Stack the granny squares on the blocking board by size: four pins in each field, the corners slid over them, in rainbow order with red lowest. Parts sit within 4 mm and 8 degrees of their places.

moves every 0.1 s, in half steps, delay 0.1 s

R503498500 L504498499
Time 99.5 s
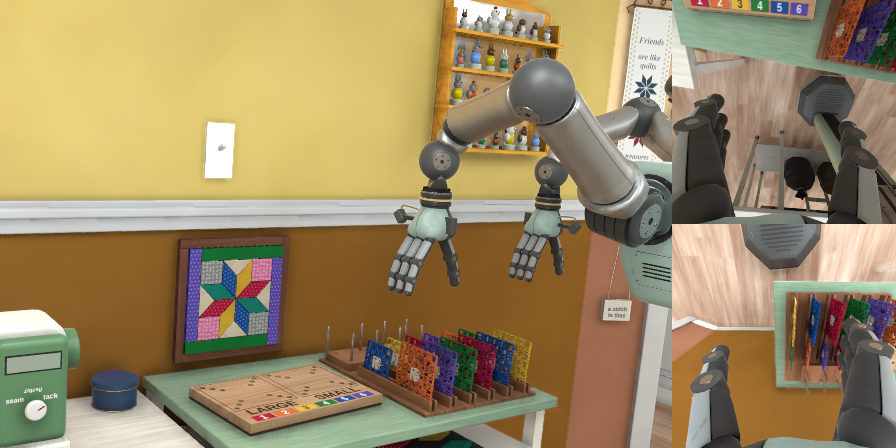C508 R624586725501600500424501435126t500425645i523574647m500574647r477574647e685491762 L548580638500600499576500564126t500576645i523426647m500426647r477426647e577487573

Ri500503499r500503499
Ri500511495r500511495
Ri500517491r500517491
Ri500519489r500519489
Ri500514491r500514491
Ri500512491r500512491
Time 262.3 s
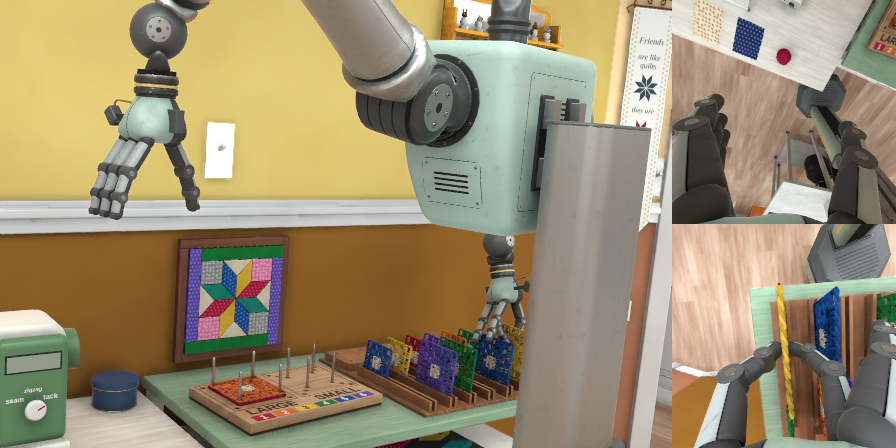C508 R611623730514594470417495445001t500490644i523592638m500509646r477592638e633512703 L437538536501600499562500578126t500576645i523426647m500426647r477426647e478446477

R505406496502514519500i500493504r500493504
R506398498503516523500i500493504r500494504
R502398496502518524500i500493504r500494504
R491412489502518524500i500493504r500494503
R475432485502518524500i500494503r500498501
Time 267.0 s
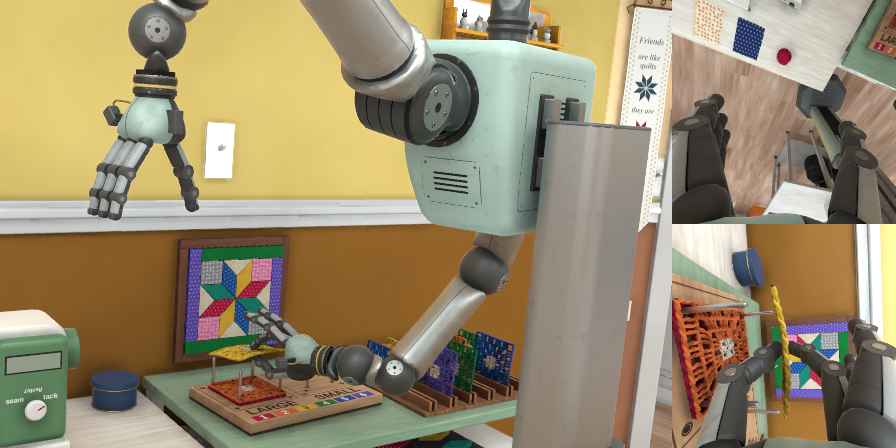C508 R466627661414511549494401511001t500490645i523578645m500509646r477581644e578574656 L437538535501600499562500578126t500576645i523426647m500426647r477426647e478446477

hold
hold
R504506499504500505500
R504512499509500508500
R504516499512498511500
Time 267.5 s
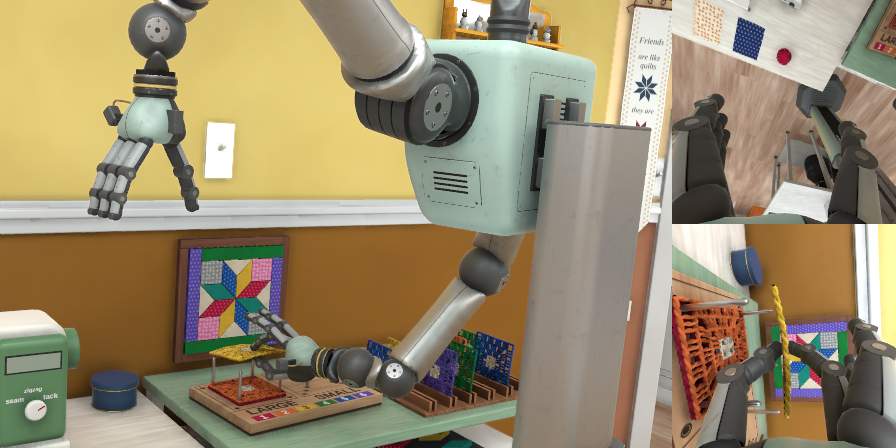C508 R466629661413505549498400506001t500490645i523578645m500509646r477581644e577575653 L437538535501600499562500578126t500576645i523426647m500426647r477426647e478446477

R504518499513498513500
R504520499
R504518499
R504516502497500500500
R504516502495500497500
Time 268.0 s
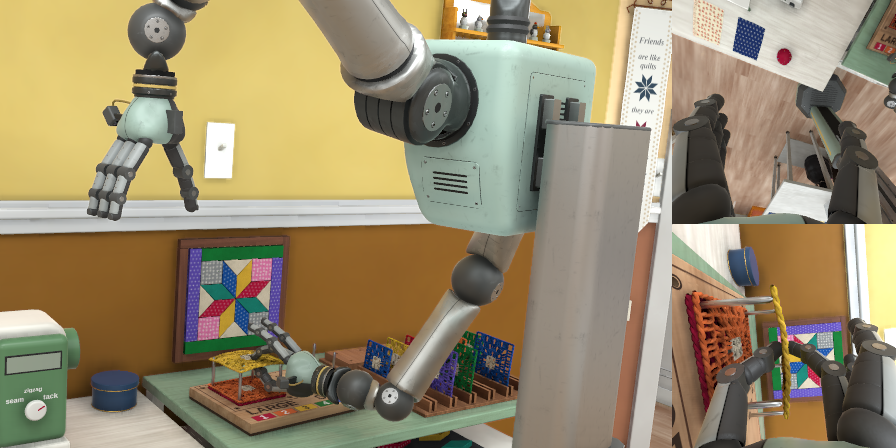C508 R467634661413499549502400502001t500490645i523578645m500509646r477581644e573577642 L437538535501600499562500578126t500576645i523426647m500426647r477426647e478446477

R501514502491500492500
R501510502488500489500
R503504500491500492500
hold
hold
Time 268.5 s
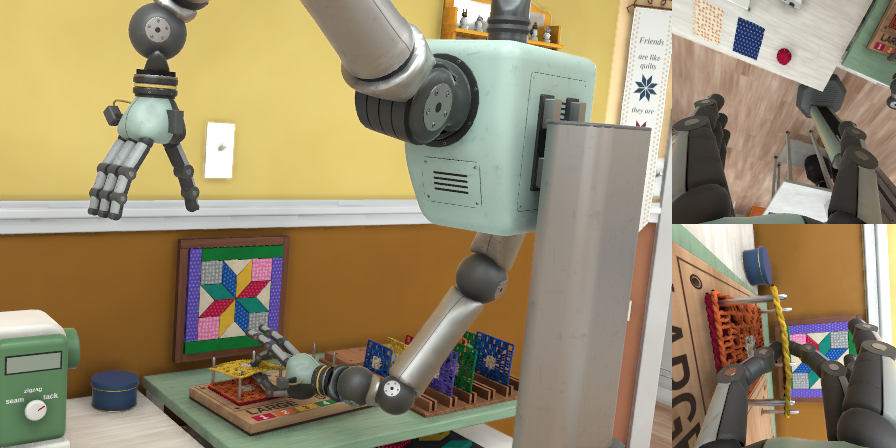C508 R467636661413509548496401509000t500491645i523578645m500509646r477581644e576577647 L437538535501600499562500578126t500576645i523426647m500426647r477426647e478446477

R501498502
hold
hold
hold
R502502499495500497500
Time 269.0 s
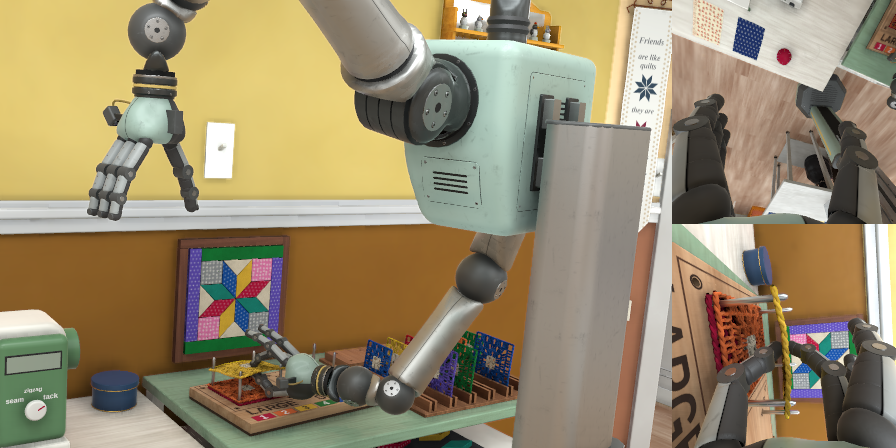C508 R467637661413509548495401510000t500491645i523578645m500509646r477581644e575577647 L437538535501600499562500578126t500576645i523426647m500426647r477426647e478446477

R500504497488500492500t500508496m500485493
R500506500483500485500t500503499m500495498e514490546
R500508503478500482500t500499500m500501500
R499506506476500480500
R499504506476500480500t500499500
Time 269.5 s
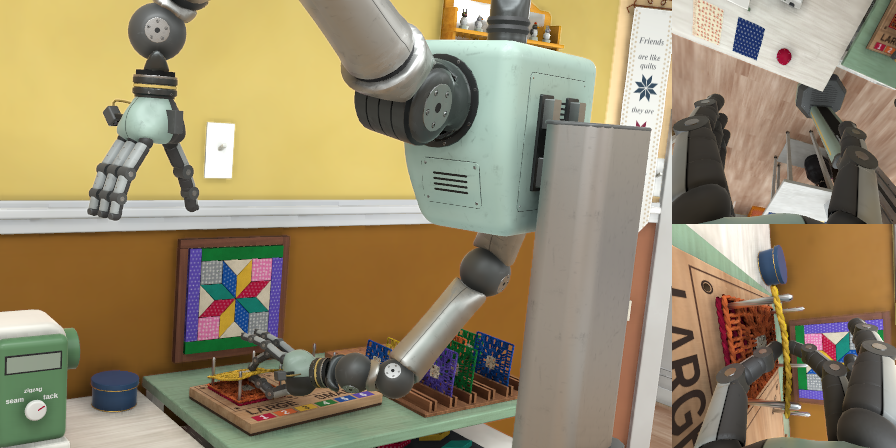C508 R466639662416530545481406528004t500489645i523578645m500511647r477581644e580574658 L437538535501600499562500578126t500576645i523426647m500426647r477426647e478446477

R499504506476498480500t500499500m500500499
R500504503475498479500t500497500m500503500
R504504499475500479500t500492500i500508496m500507500r500507496
R509504492476500480500t500492499i500516491m500507500r500513492e512484534
R517502483482500484500t500495500i500517490m500504500r500517489
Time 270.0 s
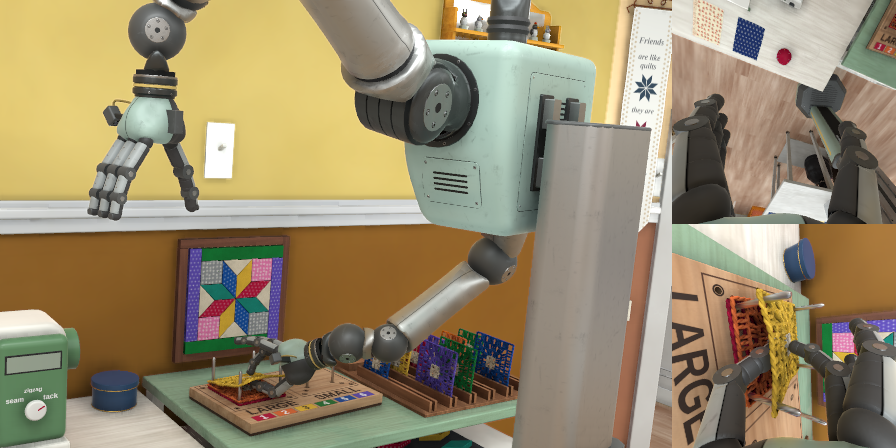C508 R467641661423553536465418546015t500484645i523584642m500516647r477586642e584570668 L437538535501600499562500578126t500576645i523426647m500426647r477426647e478446477

R524500476488498489500i500516489r500513491
R530500468493498495500r500510492
R532500466i500508494r500506495
R521500478r500504496
Rr500503498
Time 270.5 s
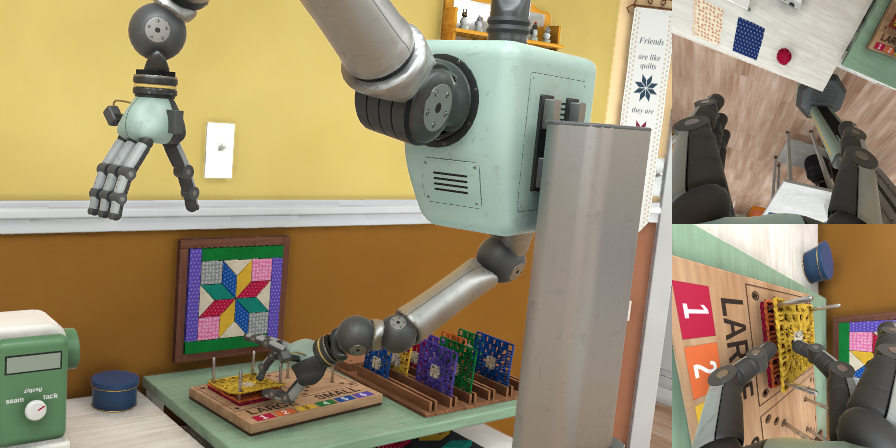C508 R473641654425559532461423550018t500482645i523602630m500517646r477601630e589570669 L437538535501600499562500578126t500576645i523426647m500426647r477426647e478446477

hold
hold
hold
hold
R503488500499498498500
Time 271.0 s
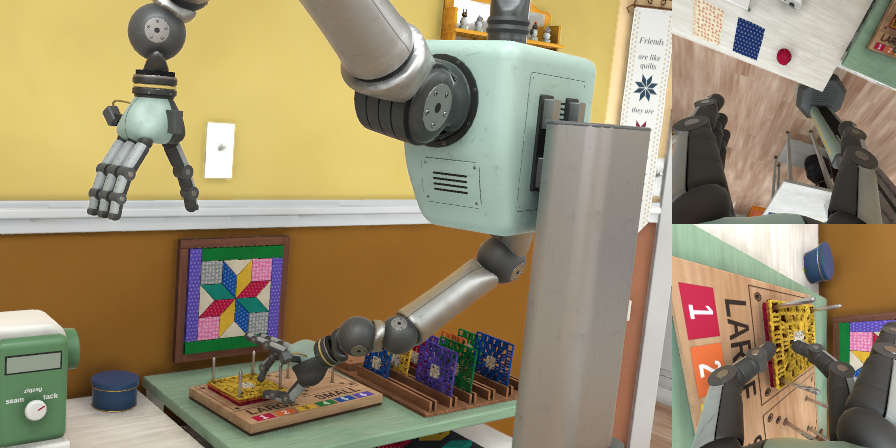C508 R473641654425559532461423550018t500482645i523602629m500517646r477603629e589570669 L437538535501600499562500578126t500576645i523426647m500426647r477426647e478446477

R504478502499494496500
R507462505499488493500
R515450509498482488500e521466555
R532448518497476484500
R551454528498472481500
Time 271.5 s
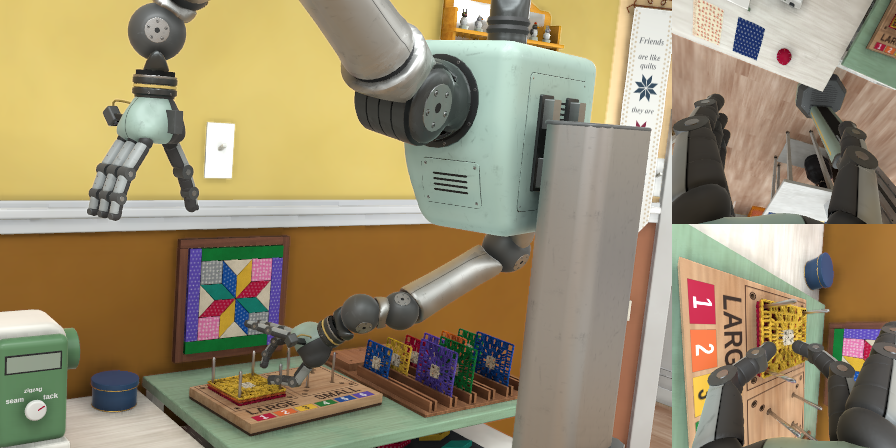C508 R476631655428566521447427544018t500482645i523602629m500517646r477603629e595563680 L437538535501600499562500578126t500576645i523426647m500426647r477426647e478446477

R570466536496470480500
R584478540496470480500
R590484545496470480500e557426557
R593486548496470480500e550420552
R592486547495470478500
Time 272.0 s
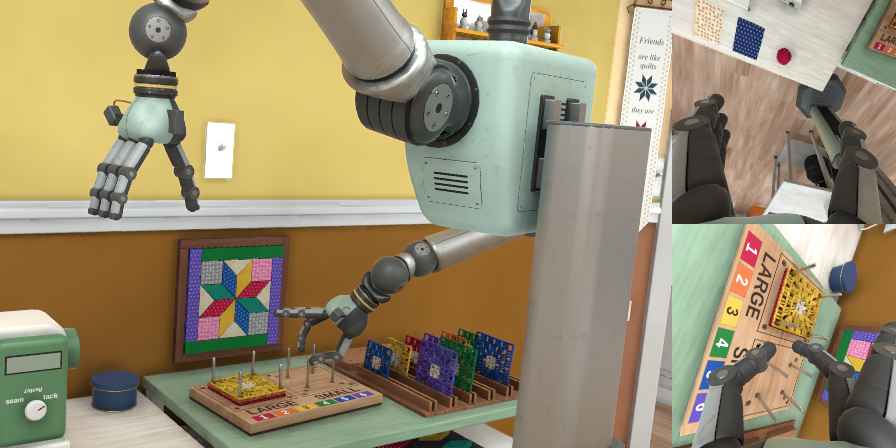C508 R498625666438578501425440527018t500482645i523602629m500517646r477603629e612544696 L437538535501600499562500578126t500576645i523426647m500426647r477426647e478446477

R590486545497470477500
R589486544498470478500
R590486545496470480500
R590486545496468480500
R590486545495468478500
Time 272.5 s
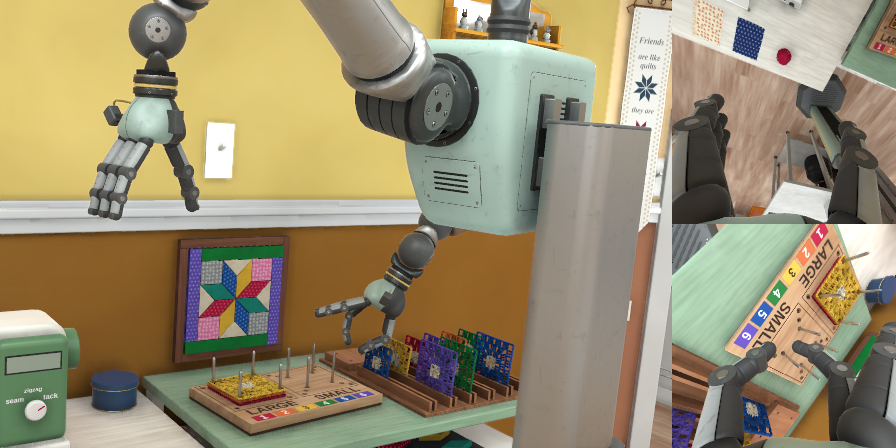C508 R523622678456588484410456503018t500482645i523602629m500517646r477603629e623527702 L437538535501600499562500578126t500576645i523426647m500426647r477426647e478446477

R589486544495470478500
R588486545498470478500
R589486544498470478500
R588486542496470480500
R589486544496470480500
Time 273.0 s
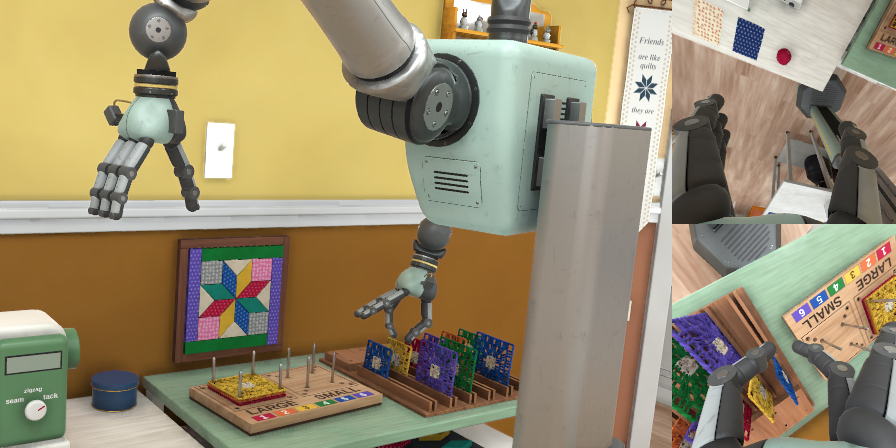C508 R550618692483594472407475474018t500482645i523602629m500517646r477603629e628517704 L437538535501600499562500578126t500576645i523426647m500426647r477426647e478446477

R588488542498470478500
R585488542498470478500
R583488539499472480500
R570490533499476483500
R558496528497478484500e485496507
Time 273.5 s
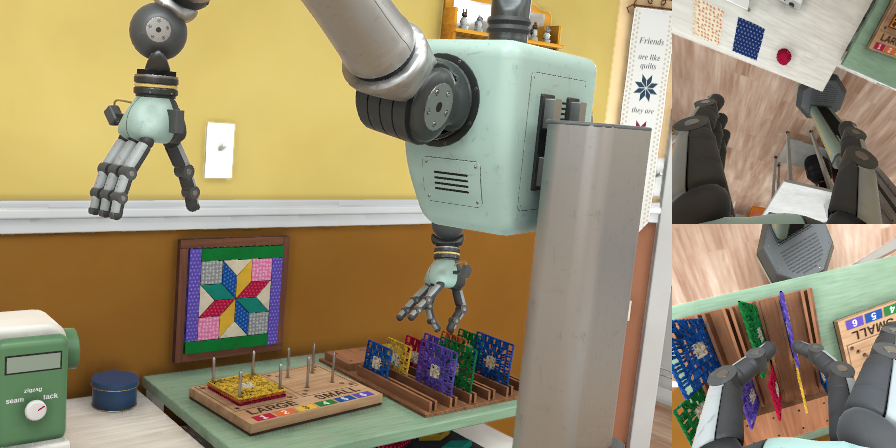C508 R570615702505595469412490453018t500482645i523602629m500517646r477603629e628513705 L437538536501600499562500578126t500576645i523426647m500426647r477426647e478446477

R539510517499480486500e476502509
R520522509500484490500e468508511
R510520502499490493500e475506507
R503510500e484504505
R500504497502498499500e488500504
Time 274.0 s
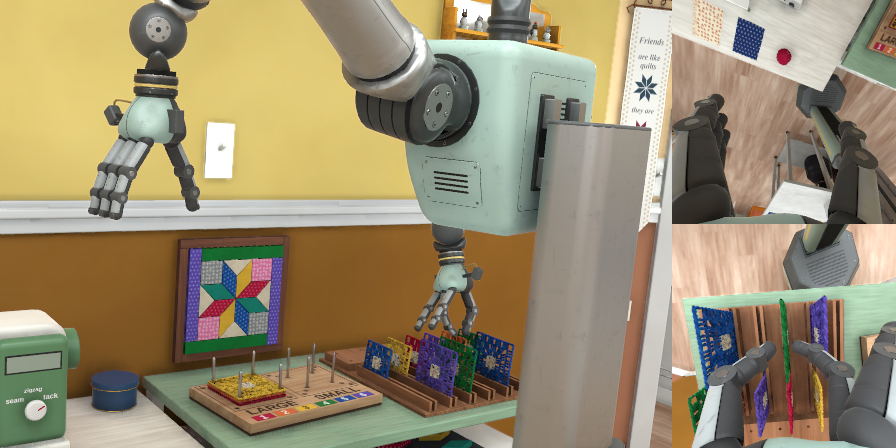C508 R576619705517594469418496443018t500482645i523602629m500517646r477603629e623514707 L437538536501600499562500578126t500576645i523426647m500426647r477426647e478446477

hold
hold
hold
R502500499
hold
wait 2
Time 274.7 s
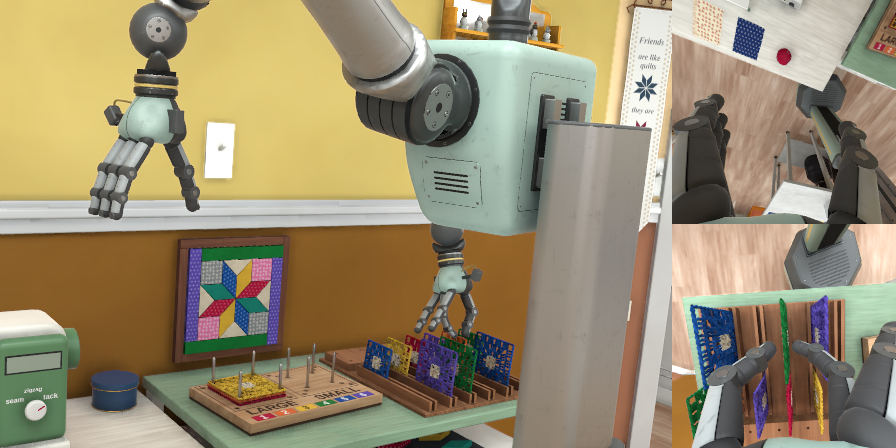C508 R576620704517594470419496442018t500482645i523602629m500517646r477603629e623513707 L437538535501600499562500578126t500576645i523426647m500426647r477426647e478446477

hold
hold
R500498497
hold
R500500497
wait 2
R500506497
R500518497500502500500
R500532497
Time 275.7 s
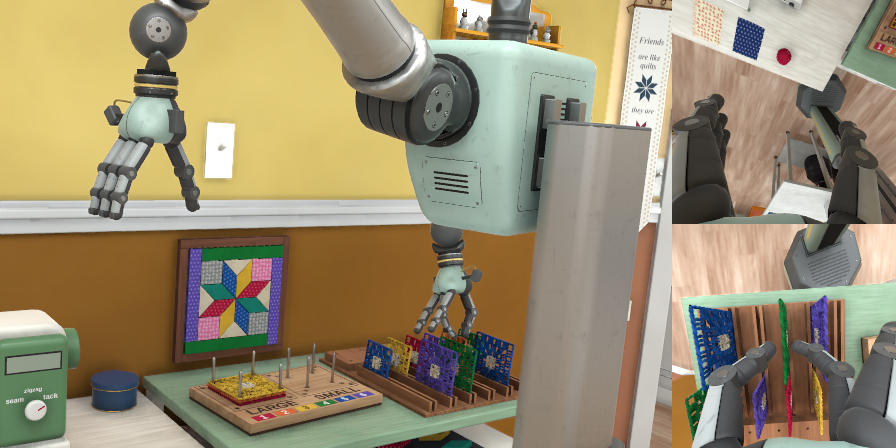C508 R576622704517594470418497443018t500482645i523602629m500517646r477603629e622514707 L437538535501600499562500578126t500576645i523426647m500426647r477426647e478446477

R502542499
R502546499
R503544500t500502500m500499500
R503530500t500505500m500495500
R504518499
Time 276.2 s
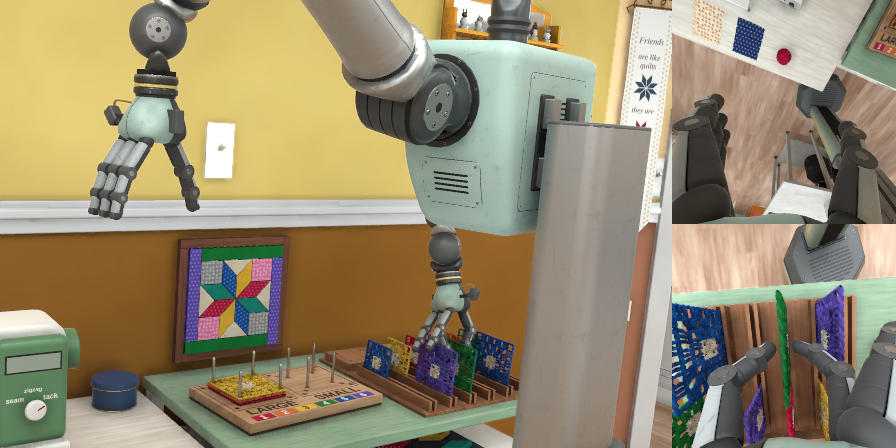C508 R576633704517594470418496443016t500483645i523602629m500516647r477603629e618520707 L437538536501600499562500578126t500576645i523426647m500426647r477426647e478446477

R502508499t500505500m500495500
Rt500505500m500495500
Rt500505500m500495500
Rt500505500m500495500
Rt500501499m500498499
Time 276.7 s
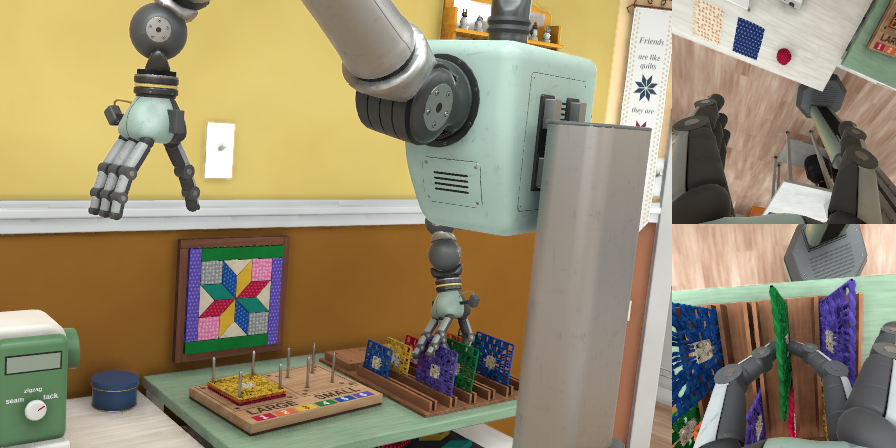C508 R576634704517594470418496443004t500489645i523602629m500510647r477603629e618520706 L437538535501600499562500578126t500576645i523426647m500426647r477426647e478446477

Rt500505498i500499501m500491496r500498502
Rt500509495i500496504m500484492r500495505
R500488497t500512494i500492506m500481490r500494505
R500474497i500492506r500493505
R502454499500502503500t500512495i500494505r500494505
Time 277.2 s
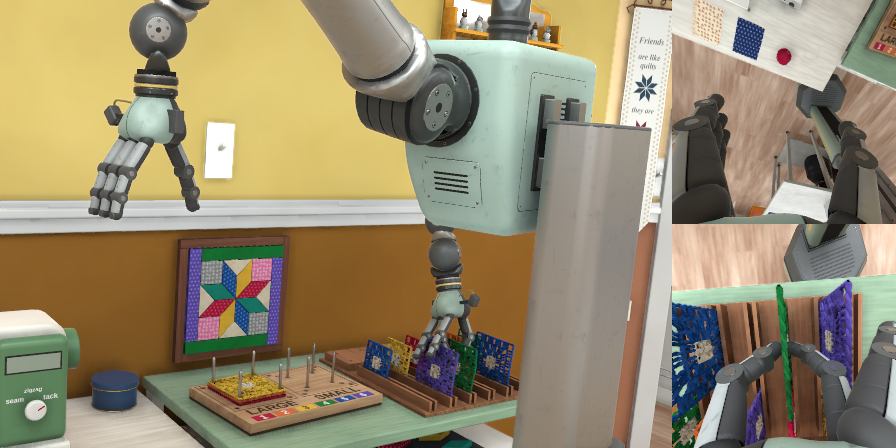C508 R576632704517594470418496443001t500490644i523595635m500509646r477597634e619519707 L437538536501600499562500578126t500576645i523426647m500426647r477426647e478446477

R504436499501506507500i500493504m500482491r500493505
R504418499503514516500i500493504r500493504
R506406498503518523500i500493504r500493504
R509398498503520529500i500493504r500493504
R506398498504522530500i500493504r500493504
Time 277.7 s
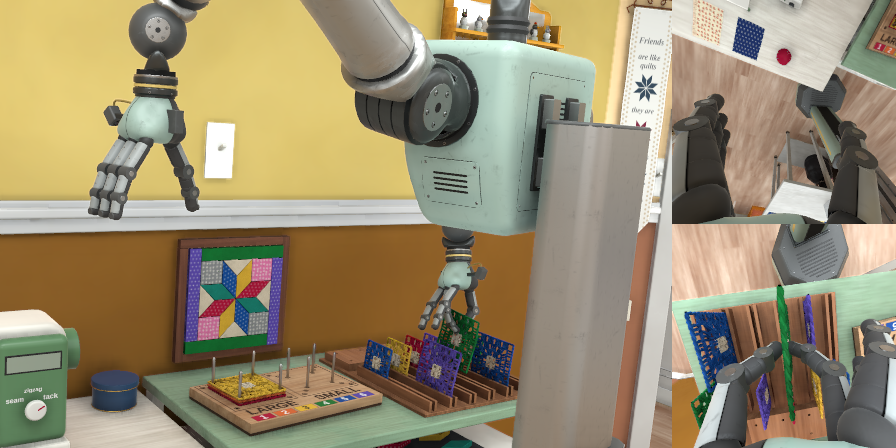C508 R576609704497596471413484454000t500490644i523586641m500509646r477587640e638503702 L437538535501600499562500578126t500576645i523426647m500426647r477426647e478446477

R492414493503522529500i500493504r500493504
R474436487503522529500i500494503r500494503
R450468479503522529500
R429498470503522529500
R417518464503522529500r500498501
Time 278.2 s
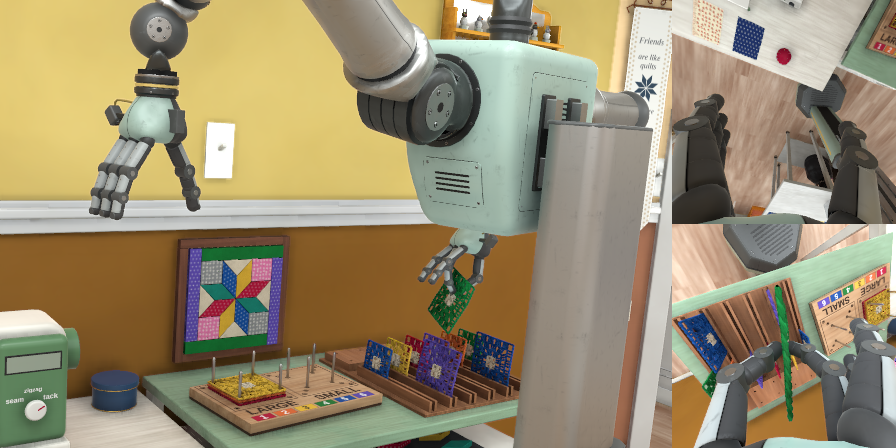C508 R568595701469592478412463470000t500490644i523579645m500509646r477580644e651491693 L437538535501600499562500578126t500576645i523426647m500426647r477426647e478446477

R407526462502524532500
R405528461504524533500
R405528459505524532500
R405528459505524532500
R405530459505524532500
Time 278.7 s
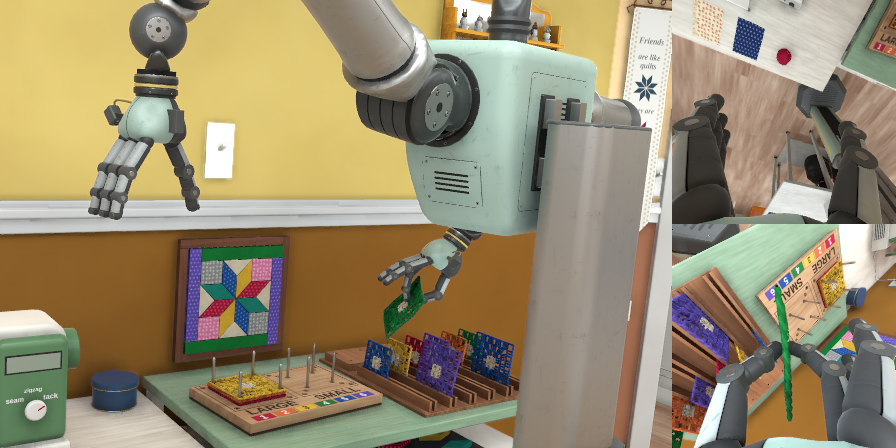C508 R541601691440580490421440488000t500490644i523578645m500509646r477578645e645500698 L437538535501600499562500578126t500576645i523426647m500426647r477426647e478446477

R402532458505524532500e437576527
R402532458504524530500e428590522
R403530460505524529500e425600512
R405532456507524531500
R402532456507524531500
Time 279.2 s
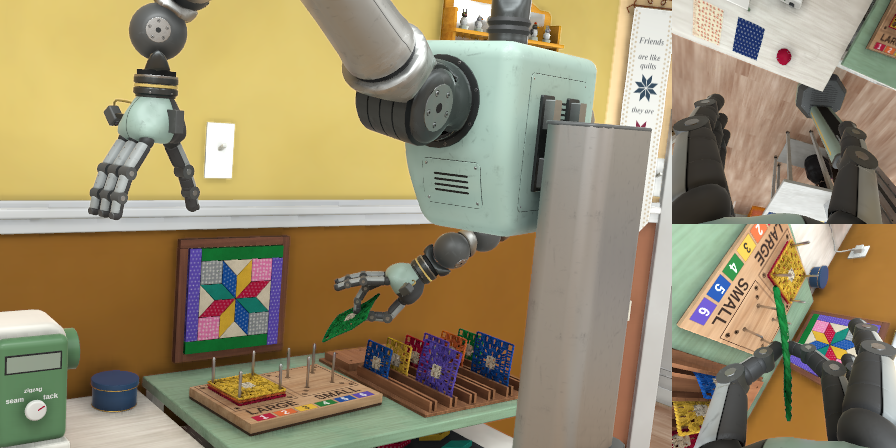C508 R511609679419557510443418503000t500490644i523578645m500509646r477578645e627525702 L437538536501600499562500578126t500576645i523426647m500426647r477426647e478446477

R401532454505524532500
R402530456505524532500
R402532456505524529500e400624427
R401532454505524529500e394614411
R404530457505524529500e397602395
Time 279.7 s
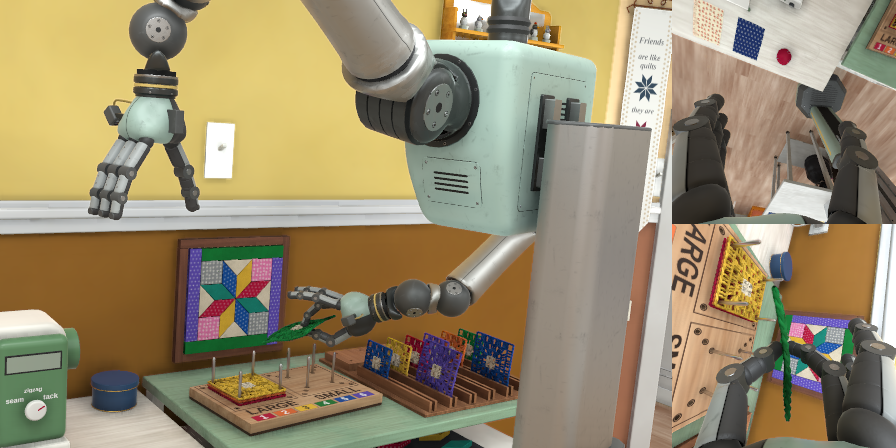C508 R484617669411532532470405510000t500490644i523578645m500509646r477578645e601558686 L437538535501600499562500578126t500576645i523426647m500426647r477426647e478446477

R413530460504522527500e404584387
R427528464503518523500e415564391
R451530475502516519500e432546403
R476534486504512515500
R492526493502508509500
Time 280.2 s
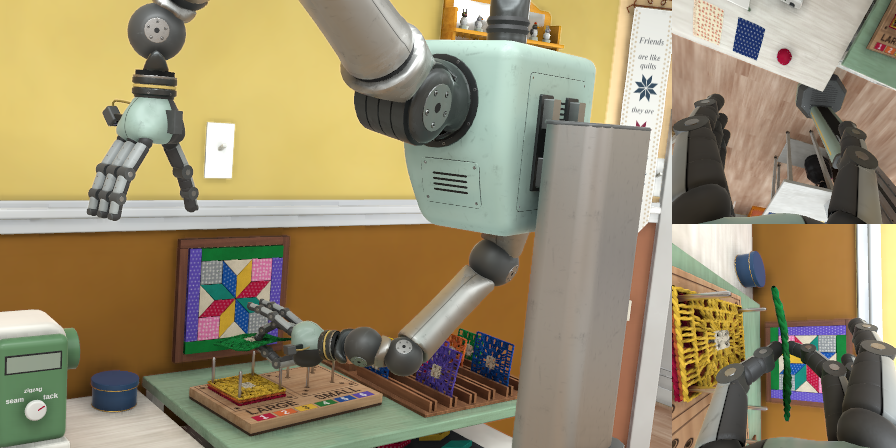C508 R466625662413512547492401510000t500490644i523578645m500509646r477578645e581574659 L437538535501600499562500578126t500576645i523426647m500426647r477426647e478446477

R500512497
hold
R503502500
R502500499501500502500
R502498499
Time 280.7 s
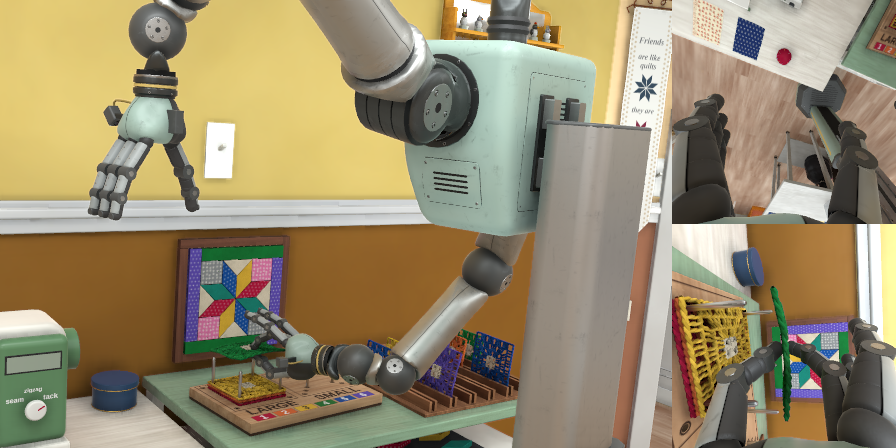C508 R466627661413510549494401510000t500490644i523578645m500509646r477578645e579575655 L437538535501600499562500578126t500576645i523426647m500426647r477426647e478446477

hold
hold
hold
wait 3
R503498503
hold
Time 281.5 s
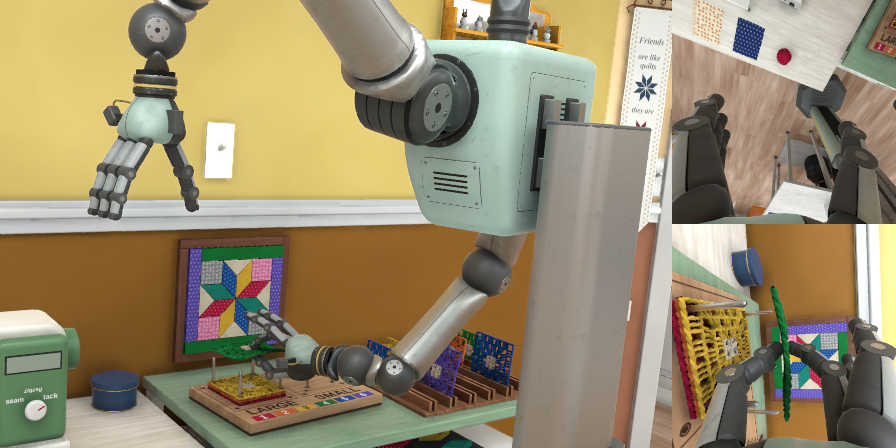C508 R466627661413510549494401510000t500490644i523578645m500509646r477578645e579575656 L437538535501600499562500578126t500576645i523426647m500426647r477426647e478446477

hold
hold
R503504500496502498500
R503510500493502498500
R502514499
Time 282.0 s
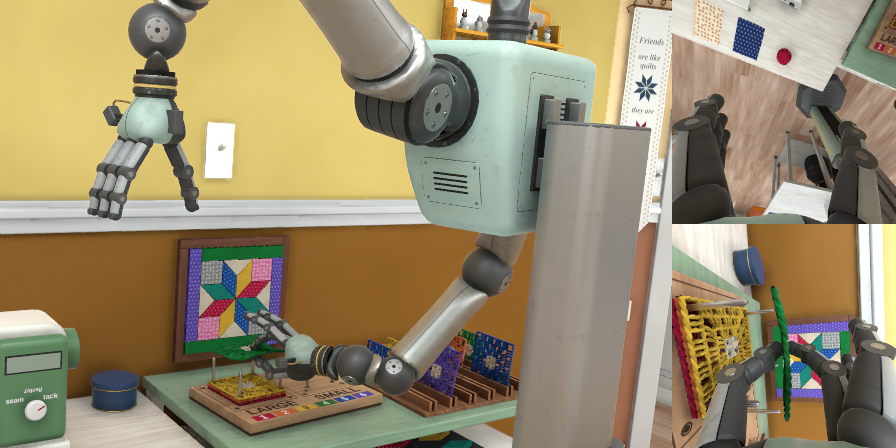C508 R466628662414512549493401513000t500490644i523578645m500509646r477578645e580575655 L437538535501600499562500578126t500576645i523426647m500426647r477426647e478446477

R503516500
R503514497
R503514497
R504514499
R503514500499500498500
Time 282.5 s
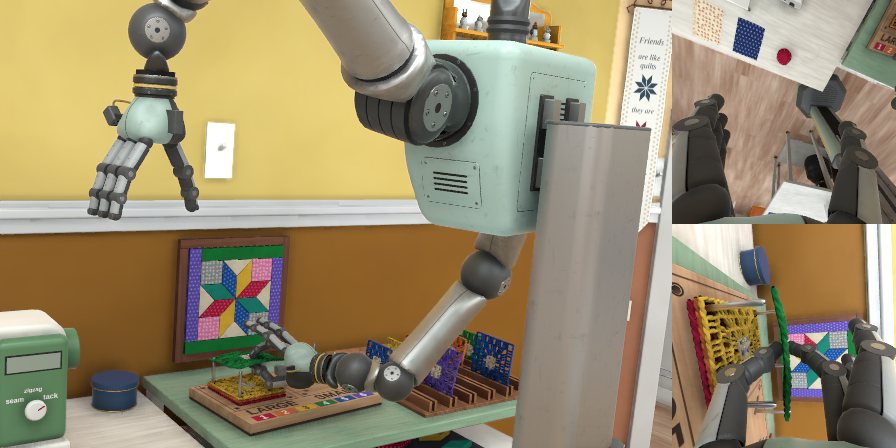C508 R466633661414512549493401513000t500490644i523578645m500509646r477578645e578576652 L437538535501600499562500578126t500576645i523426647m500426647r477426647e478446477

R503514500
R503514500496500498500
R503512500492500493500
R501506502490500490500
R503502503492500493500
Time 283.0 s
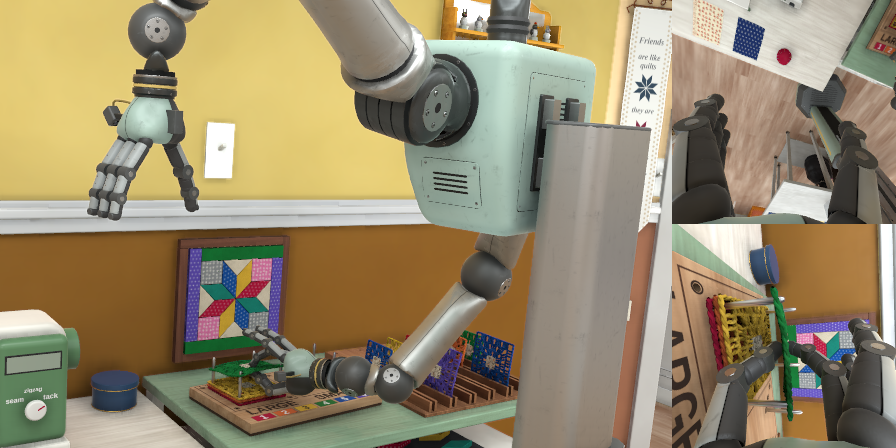C508 R466636661415520548488403519000t500490644i523578645m500509646r477578645e579576653 L437538535501600499562500578126t500576645i523426647m500426647r477426647e478446477

hold
hold
R502498499
hold
hold
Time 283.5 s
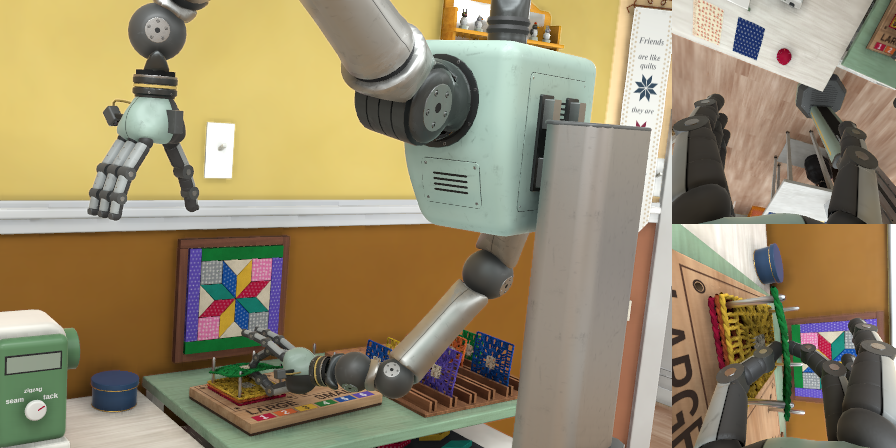C508 R466637661415521548487403519000t500490644i523578645m500509646r477578645e580576654 L437538535501600499562500578126t500576645i523426647m500426647r477426647e478446477

hold
R500500500495500497500t500506497m500490496
R497500500490500490500t500499500m500499500e502492524
R497500503483500485500m500501500
R499504506479500484500
R499504506478500482500t500499500m500501500
